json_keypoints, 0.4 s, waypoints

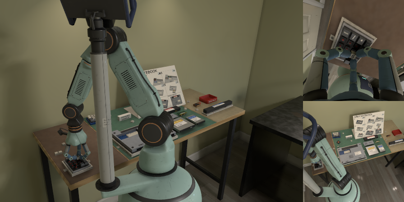R 204 294 893, 0 -1 -100, 30 -95 1, 16, tips 0 -16 133, 14 7 133, -14 8 133. Base. Camera -849 326 1617, 86 -32 -39, -33 -94 3
{"arm": {"points": [204.4, 294.9, 1012.6, 198.9, 311.5, 892.5, 209.9, 276.8, 892.8], "thumb": [0.0, -16.1, 132.7], "index": [14.4, 7.4, 133.0], "middle": [-14.3, 7.8, 132.7]}, "base": [0.0, 0.0, 0.000]}

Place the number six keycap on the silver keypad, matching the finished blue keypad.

{"arm": {"points": [204.6, 294.3, 1005.7, 201.4, 303.7, 885.6, 207.9, 283.2, 885.8], "thumb": [0.0, -15.9, 131.9], "index": [9.4, 6.5, 130.1], "middle": [-9.3, 6.9, 129.7]}}
